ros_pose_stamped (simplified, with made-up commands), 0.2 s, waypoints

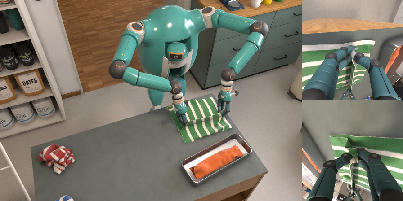R 520 -120 902, 37 13 -92, -93 1 -37, 0, tips 0 -3 145, 12 2 146, -12 2 147. L 530 117 900, 37 -14 -92, 92 -1 38, 0, tips 0 4 144, 12 -3 148, -12 0 147. Base. Camera 1280 -576 2101, -62 22 -76, 34 94 -1
right_pose: {position: {x: 0.5196, y: -0.1195, z: 0.9021}, orientation: {x: -0.698, y: 0.688, z: -0.086, w: 0.181}}
right_gripper: {position: 0.0000}
right_thumb: {thumb_x: 0.0000, thumb_y: -0.0035, thumb_z: 0.1449}
right_index: {index_x: 0.0115, index_y: 0.0018, index_z: 0.1460}
right_middle: {middle_x: -0.0115, middle_y: 0.0023, middle_z: 0.1468}
left_pose: {position: {x: 0.5297, y: 0.1173, z: 0.9004}, orientation: {x: 0.706, y: 0.678, z: 0.088, w: 0.184}}
left_gripper: {position: 0.0000}
left_thumb: {thumb_x: 0.0000, thumb_y: 0.0035, thumb_z: 0.1442}
left_index: {index_x: 0.0115, index_y: -0.0032, index_z: 0.1478}
left_middle: {middle_x: -0.0115, middle_y: -0.0004, middle_z: 0.1467}
base: {forward: 0.0000, left: 0.0000, turn_left: 0.000}

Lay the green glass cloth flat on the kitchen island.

right_pose: {position: {x: 0.5096, y: -0.1197, z: 0.8917}, orientation: {x: -0.696, y: 0.684, z: -0.099, w: 0.195}}
right_thumb: {thumb_x: 0.0000, thumb_y: 0.0222, thumb_z: 0.1286}
right_index: {index_x: 0.0115, index_y: -0.0182, index_z: 0.1347}
right_middle: {middle_x: -0.0115, middle_y: -0.0187, middle_z: 0.1341}
left_pose: {position: {x: 0.5199, y: 0.1179, z: 0.8902}, orientation: {x: 0.704, y: 0.676, z: 0.098, w: 0.195}}
left_thumb: {thumb_x: 0.0000, thumb_y: -0.0202, thumb_z: 0.1299}
left_index: {index_x: 0.0115, index_y: 0.0201, index_z: 0.1343}
left_middle: {middle_x: -0.0115, middle_y: 0.0196, middle_z: 0.1339}
